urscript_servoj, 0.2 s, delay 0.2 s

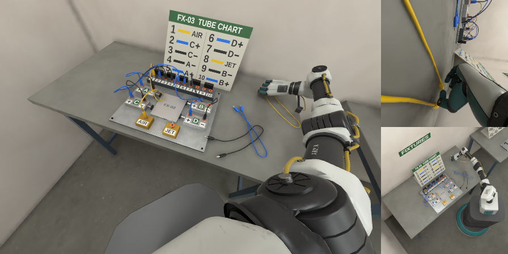R joints 34 72 39 119 -75 -144, 460 -714 13, 74 -26 -62, 34 94 0, 11, tips 17 29 107, 17 66 108, 6 43 74, -10 40 66, -21 39 59. Torso joints 208. Base. Head -27 48. Camera 142 -42 486, 46 -30 -84, -45 -89 7
servoj([0.5925, 1.2501, 0.6800, 2.0737, -1.3110, -2.5120])
rq_move(226)
set_thumb([0.017, 0.029, 0.107])
set_index([0.017, 0.066, 0.108])
set_middle([0.006, 0.043, 0.074])
set_ring([-0.010, 0.040, 0.066])
set_little([-0.021, 0.039, 0.059])
set_torso([0.208])
set_base([0.000, 0.000, 0.0000])
set_head([-0.4687, 0.8381])

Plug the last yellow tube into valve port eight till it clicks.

servoj([0.6285, 1.2221, 0.6380, 2.0340, -1.3221, -2.5384])
rq_move(243)
set_thumb([0.017, 0.033, 0.107])
set_index([0.018, 0.061, 0.108])
set_middle([0.006, 0.044, 0.075])
set_ring([-0.010, 0.040, 0.065])
set_little([-0.021, 0.040, 0.059])
set_base([0.000, 0.000, 0.0002])
